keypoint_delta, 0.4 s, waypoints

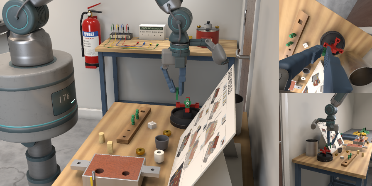R 125 461 1132, -1 100 0, 100 1 -5, 8. Camera 582, -1 38 92, 100 3 0

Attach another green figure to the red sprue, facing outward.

R505507503507500502497500498
